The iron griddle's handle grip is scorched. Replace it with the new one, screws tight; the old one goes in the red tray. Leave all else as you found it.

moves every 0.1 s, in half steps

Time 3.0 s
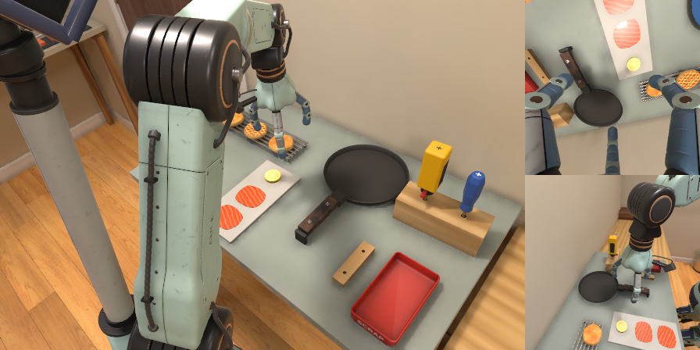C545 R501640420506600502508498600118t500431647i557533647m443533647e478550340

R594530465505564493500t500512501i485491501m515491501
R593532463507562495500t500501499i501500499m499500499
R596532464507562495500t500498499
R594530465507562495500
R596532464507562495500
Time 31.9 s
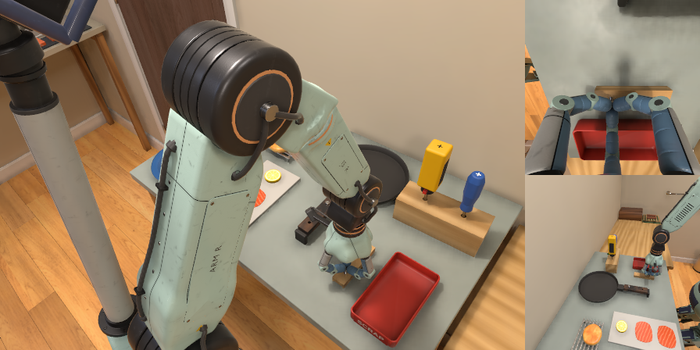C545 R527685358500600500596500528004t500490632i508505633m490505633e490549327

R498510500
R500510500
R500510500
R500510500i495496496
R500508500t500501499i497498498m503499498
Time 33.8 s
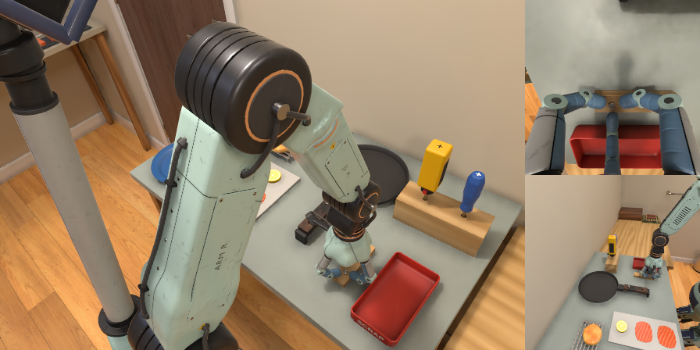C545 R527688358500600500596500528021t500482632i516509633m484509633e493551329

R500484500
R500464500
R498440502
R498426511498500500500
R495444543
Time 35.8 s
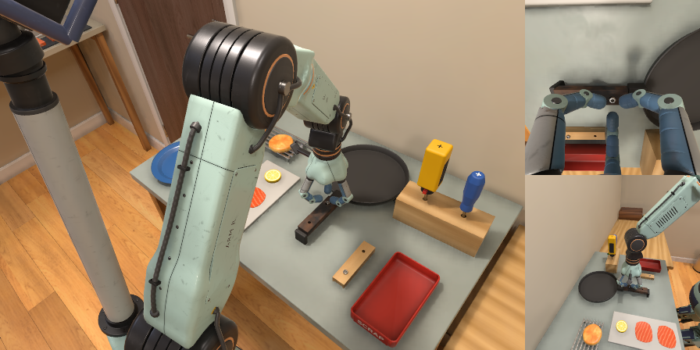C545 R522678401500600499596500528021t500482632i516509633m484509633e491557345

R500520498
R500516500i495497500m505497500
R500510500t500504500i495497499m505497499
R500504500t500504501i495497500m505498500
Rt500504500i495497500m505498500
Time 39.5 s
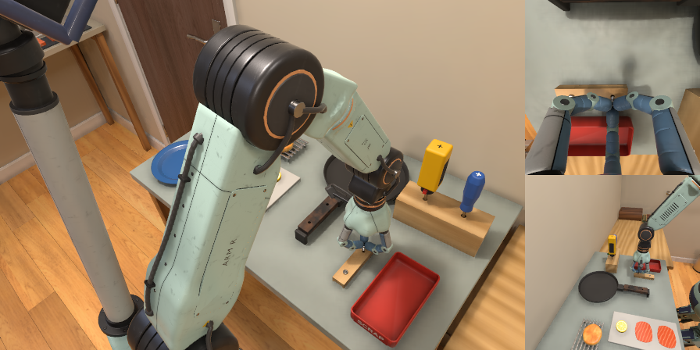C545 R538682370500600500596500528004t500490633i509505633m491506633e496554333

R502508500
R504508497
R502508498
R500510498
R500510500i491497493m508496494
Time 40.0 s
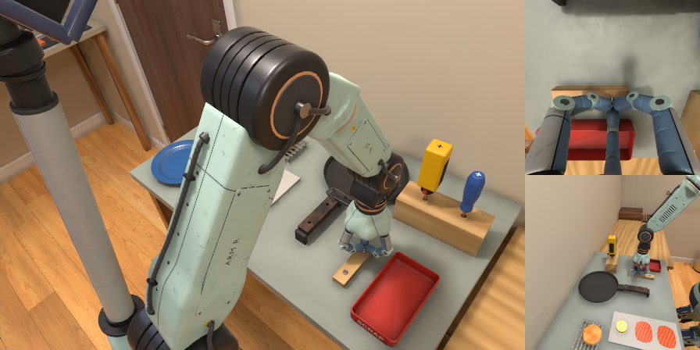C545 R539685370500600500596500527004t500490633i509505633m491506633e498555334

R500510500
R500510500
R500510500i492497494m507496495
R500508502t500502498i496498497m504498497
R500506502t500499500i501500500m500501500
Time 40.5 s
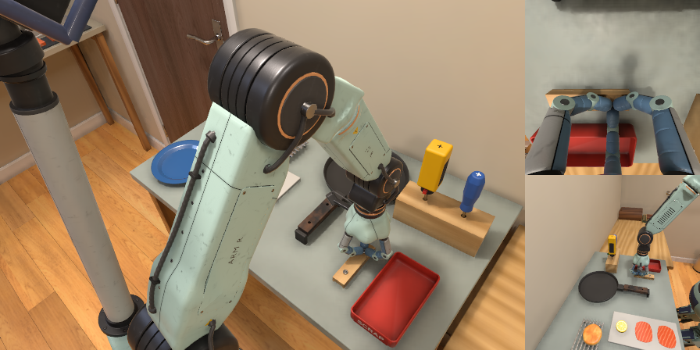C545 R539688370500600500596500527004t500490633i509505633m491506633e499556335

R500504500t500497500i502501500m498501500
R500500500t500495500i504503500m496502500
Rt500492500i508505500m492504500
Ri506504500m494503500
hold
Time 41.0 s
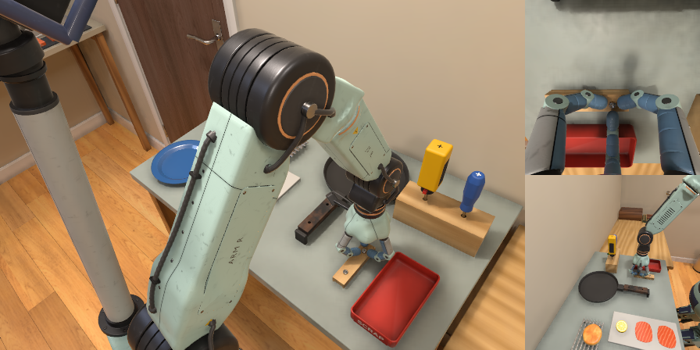C545 R539688370500600500596500527019t500482633i515509633m485509632e499556335

Rt500499500m499500500
hold
Ri499500500
R500502500
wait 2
R500482500
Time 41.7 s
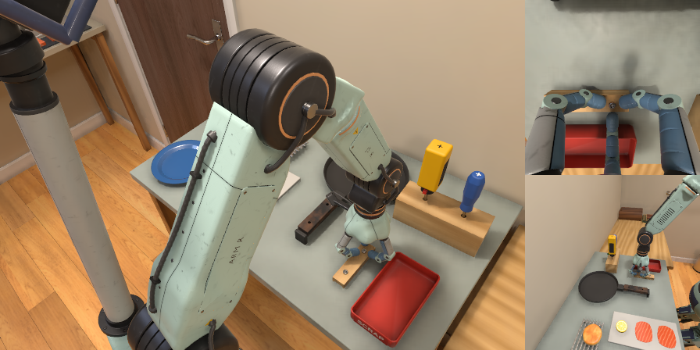C545 R539688370500600500596500527021t500481633i516510633m484509633e499556335

R498460500
R496438503
R493428507t500494500i506503500m495503500
R490440512t500492500i507504500m493504500
R488462514
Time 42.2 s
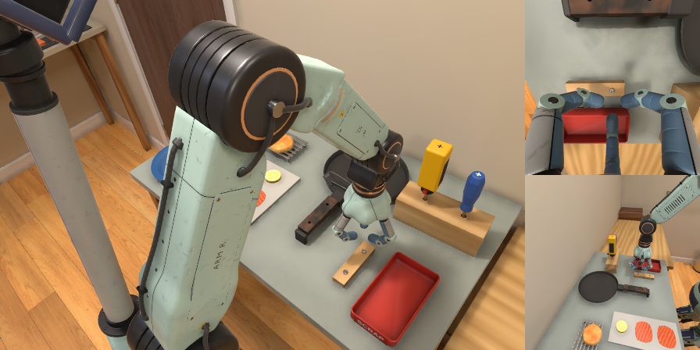C545 R537674371500600500596500527026t500478633i518511633m482510633e491550329

R491480509
hold
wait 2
Ri501500500
Rt500494506i506503506m494503506
Rt500481512i521512514m480512514
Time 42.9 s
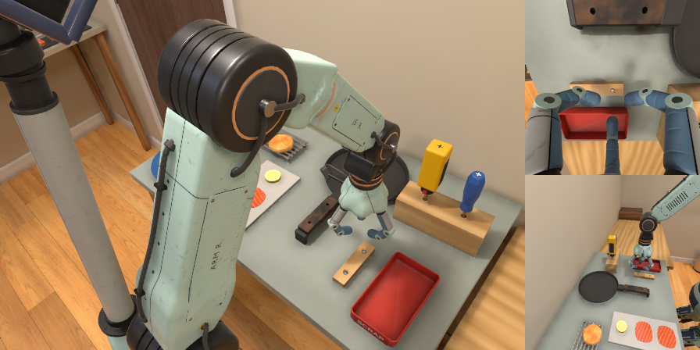C545 R536670373500600500596500528040t500472634i524514634m476514634e489549328

Rt500460515i533519515m468519515
Rt500453508i537521508m463522508
Rt500465501i526515501
Ri517510497m483510497
Rm492505498
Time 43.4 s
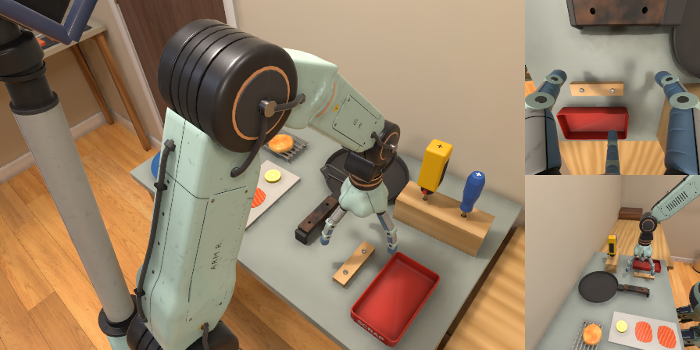C545 R536670373500600500596500528140t500419647i567539648m434538648e489549328

hold
hold
hold
R492500511t500513500i489494500m510494500
R480500524
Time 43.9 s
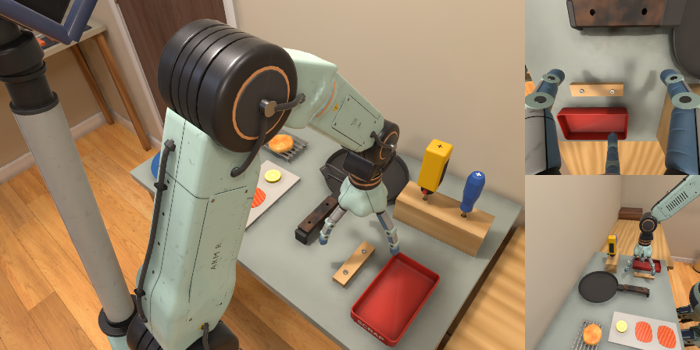C545 R535670374500600500596500527142t500421647i568540647m432540647e489549328

R464502538500498500500t500511500i490494500m509494500
R452502552t500506500i491494500m509494500
R445502562t500505500i490494500m510494500
R440502565t500505500i490494500m510495500
R443504560t500506500i490494500m509495500
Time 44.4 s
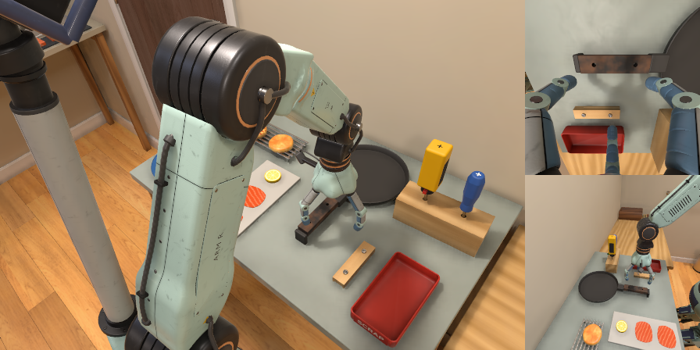C545 R522671388500600500596500528106t500436647i551529647m448530647e487550334

R450506553t500507500i490494500m510494500
R467512536t500508500i490494500m510494500
R483518519t500508500i490494500m510494500
R493512507t500509500i491495500m510494500
R498504502500498500500t500508500i495498500m504497500
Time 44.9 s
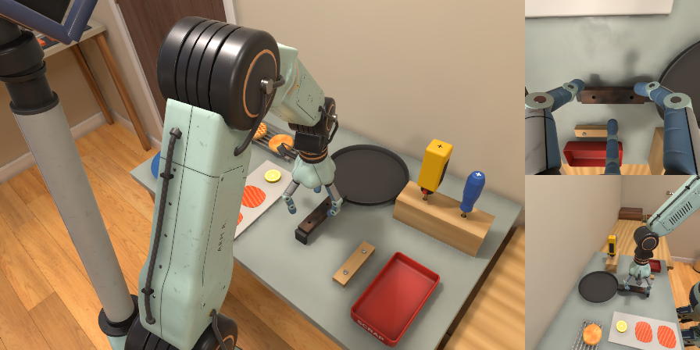C545 R514674397500600500596500528076t500448647i537521647m462522647e486552339

Rt500509500i496498500m505497500
Rt500508500i499499500m501499500
Rt500503499i494496498m507496498
Rt500504500i499500500m501500500
R500504500t500503499i497498499m504498499
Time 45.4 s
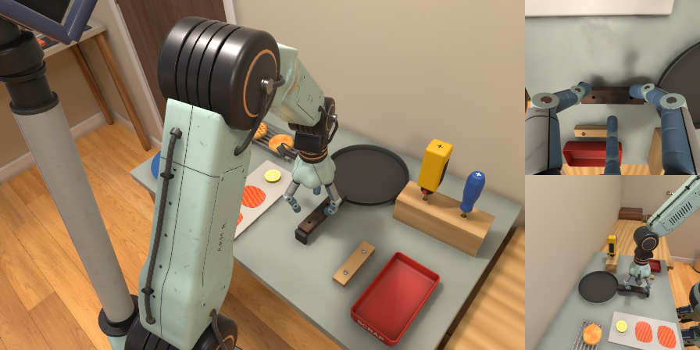C545 R514674397500600500596500529061t500457647i531518646m468518646e486552339

R500516500502502500500t500503500i502501501m498501501
R500526500t500503500m499501500
R500532500
R502530500t500510500i491495500m510495500
R502526498t500512500i489494500m510494500
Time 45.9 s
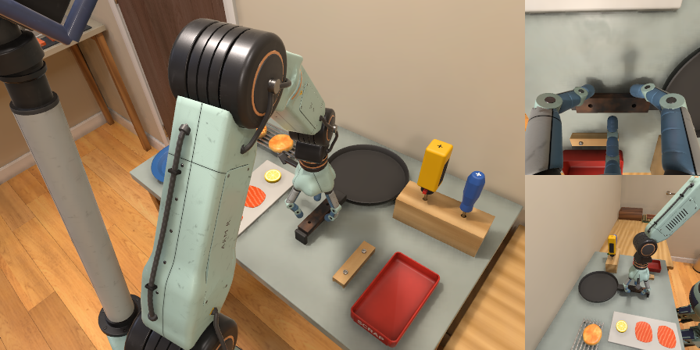C545 R514680397500600500596500528056t500464647i531518647m469518647e488555343

R502518498t500512500i489494500m510494500
Rt500502500i496498499m503498499
R500502500t500503498i494497497m507496497
Rt500501498i496499497m506497497
Rt500505498i494498498m509495497
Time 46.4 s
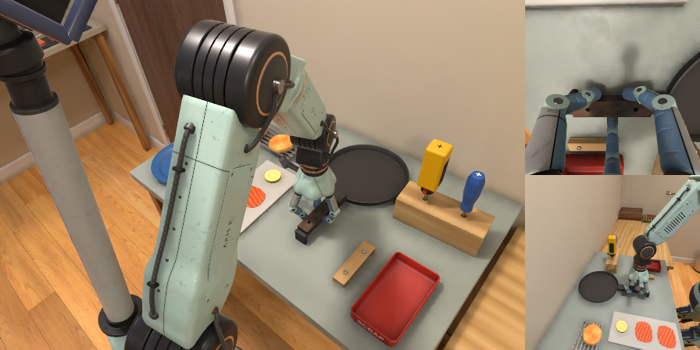C545 R515683396500600500596500528038t500473646i523512646m475514646e489556344

Rt500506499i493499499m510495497
Ri493498499m510494497
Ri493499498
hold
Ri494501499
Ri494502499
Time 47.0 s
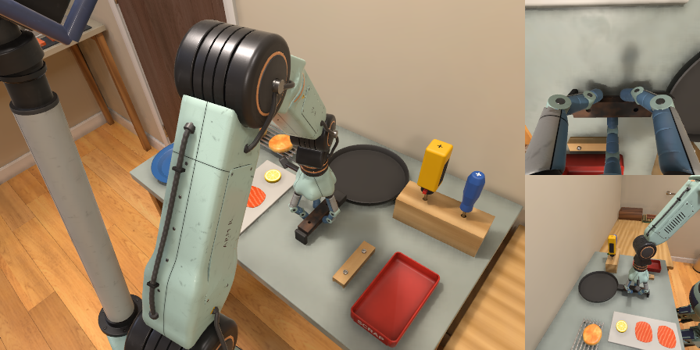C545 R515683396500600500596500528035t500475646i520510646m475515647e489556344

hold
R500492500
R500476500
R505456491
R517442477i494498497
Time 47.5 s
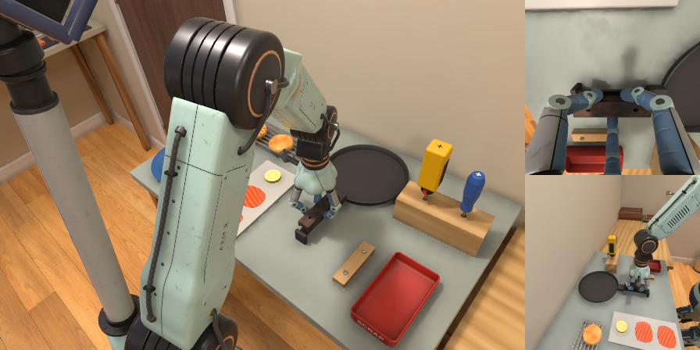C545 R515676395500600501596499528035t500476646i520511646m475515647e487553340

R529450457
R544474432
R553492416
R557500414498498500500
R557502414t500504498i495501499
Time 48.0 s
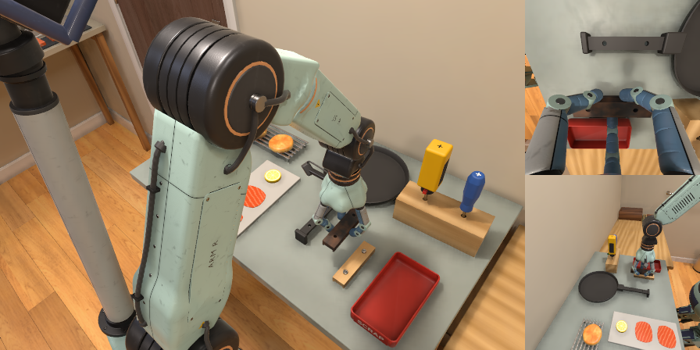C545 R529671375500600501596500529034t500476646i520509645m475514647e486548328

R557502414
R557500414
R557500414498500500500
R555506416
R549516425
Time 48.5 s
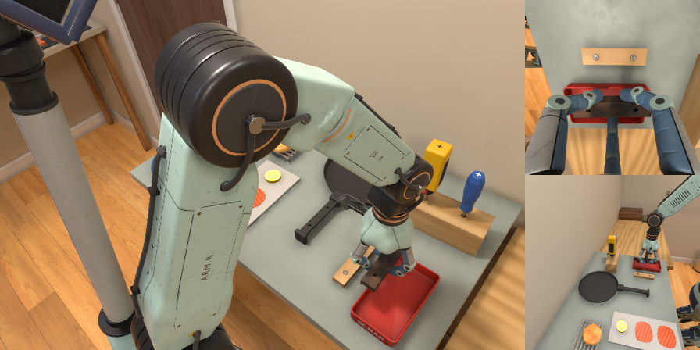C545 R544672351499600501596501529034t500476645i520509645m475515647e489548322

R537526443
R521534468
R507530491
hold
Rt500503499i494502498
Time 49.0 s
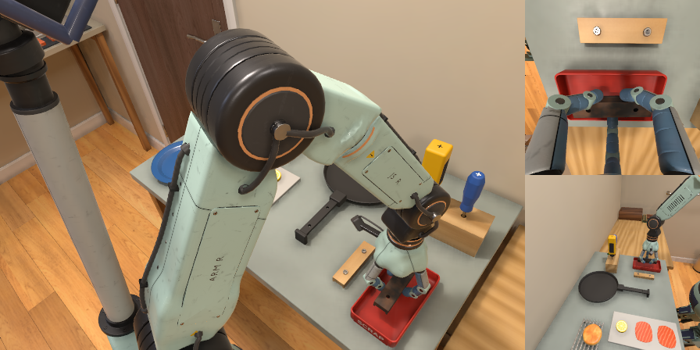C545 R548678345499600500596501529034t500476645i520509645m475515647e495550322

hold
R500500500
R500506498
R497518496
R495530495
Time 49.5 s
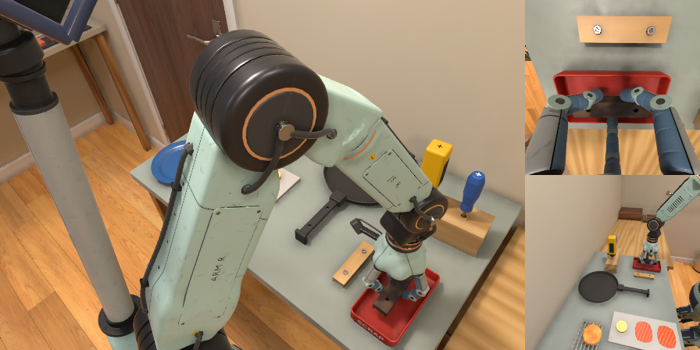C545 R547680345500600500596500529034t500476645i520510645m474515647e496550323

R497536496
R500534500
R500526500
R498516500t500502500i497501500m506496498
R498508500t500501500i499500500m501500500
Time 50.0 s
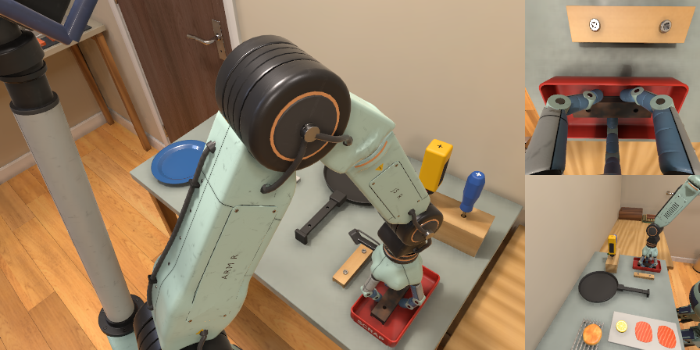C545 R547687344500600500596500529035t500476645i520510645m474515647e501554325

R500504500t500498500i502501500m498501500
Rt500496500i503502500m497502500
R500504500500502500500t500495500i504503500m496502500
Rt500497500
Rm496502501
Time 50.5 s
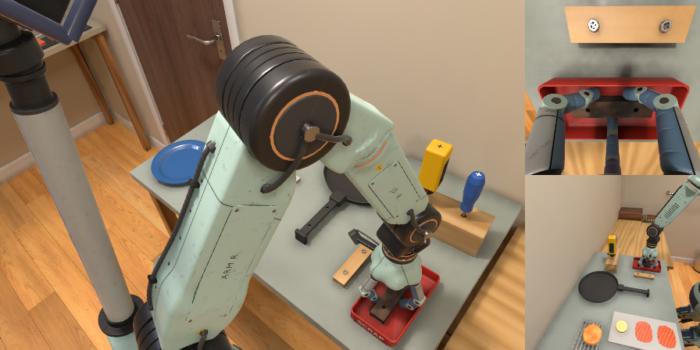C545 R547688344500600500596500528042t500471645i524512645m473516646e501554325

Rm495503502
R502490500
R502476500m494503502
R500454500t500499500i502502500m499500500
R498432500t500498501i503503501m502499500
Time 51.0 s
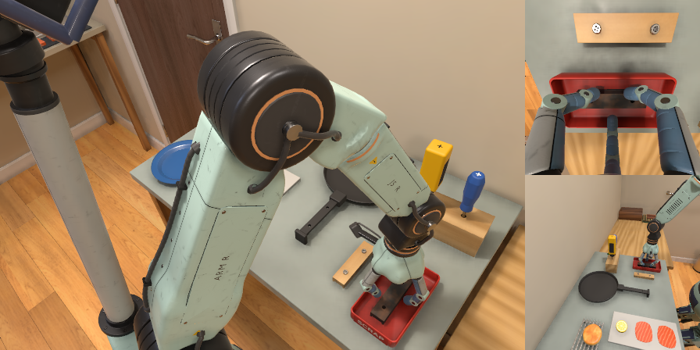C545 R547682344500600500596500528047t500471645i525513645m468518648e498551323

R483436519t500497501m503498499
R463456547t500495501i504503501m501500499
R450480565t500493500i506504500m497502499
R444494570t500494500
R448510565i504503500
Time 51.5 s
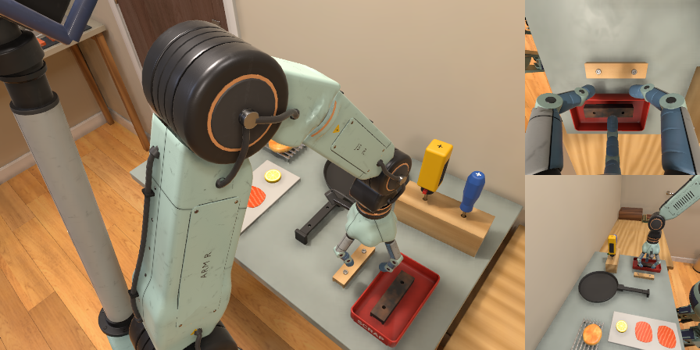C545 R537672357500600499596500528057t500463646i531518646m468518646e487547322

R458530553
R475538534502500502500
R490534516
R496522503
hold
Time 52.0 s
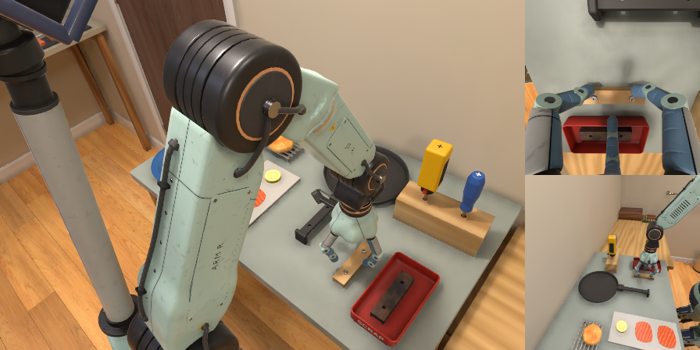C545 R531680365500600500596500528060t500462646i533519646m467519646e490550328

hold
R502510502
R503522504
R502528502500500498500
R500532500t500505500i495497500m505497500
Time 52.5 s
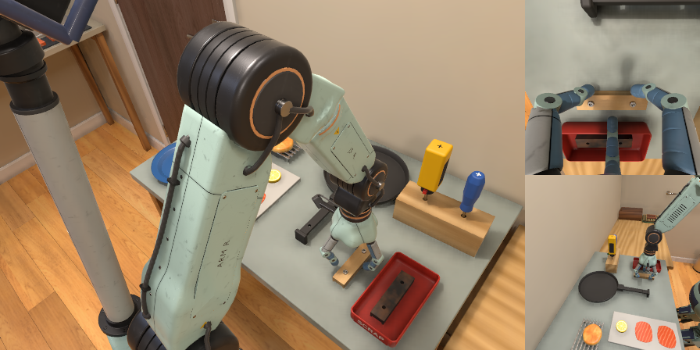C545 R531684366500600500596500528060t500462646i533519646m467519646e493551331

R500526500t500512500i490494500m510494500
R502520498i490494500m510494500
R504512497t500502500i499499500m501499500
R502504500t500503499i495498498m505497498
Rt500505498i493497498m509495497
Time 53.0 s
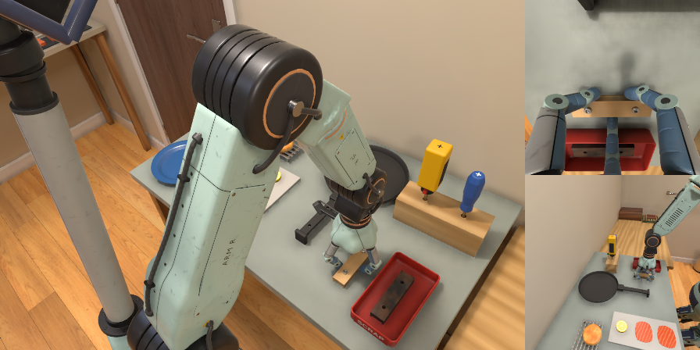C545 R531689365501600500596499528041t500472646i525514646m475514646e496553333

Ri492496497m509495497
Rt500505498i493497498m509495497
Ri495499499
Rt500504499i495500499m509494497
hold
Ri495501499
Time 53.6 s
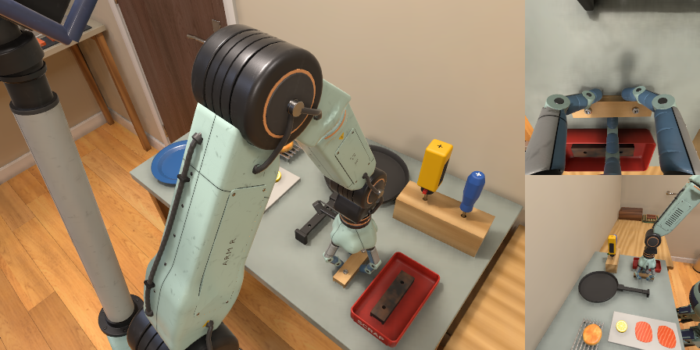C545 R531689365501600500596499528037t500474645i522511645m475514646e496553333

Rm508494497
hold
R500498500
R500484500
R500468500
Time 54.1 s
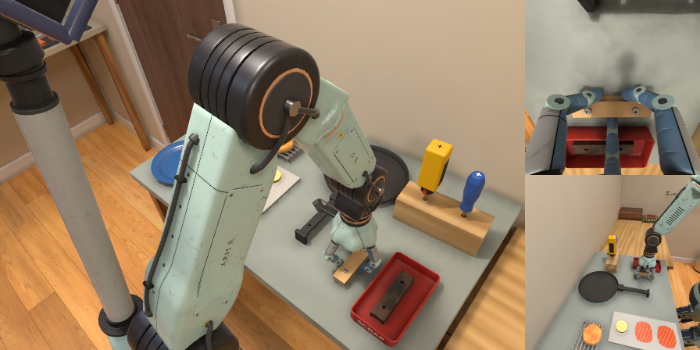C545 R531686365501600500596499528037t500474646i522511645m475514646e495553332

R500446500
R499430504i494502499
R486434525496500499500
R472452549489500496500
R461474569487500492500i496498498m509495497
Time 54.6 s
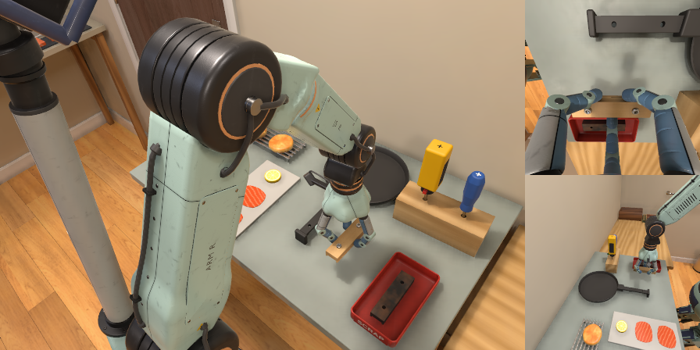C545 R528672371502600497596499528037t500475645i521512645m474514646e486548327

R452492581484500490500
R451500583485500492500
R453502583485500492500
R457510574487500492500i495500499
R462518563489500494500
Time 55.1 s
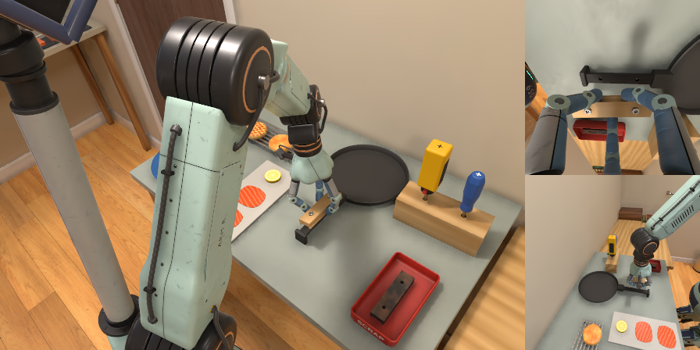C545 R515672394512597481596494529036t500475645i522510645m475514646e485553342

R478526538493500497500
R492528513
R498518502
hold
hold
hold
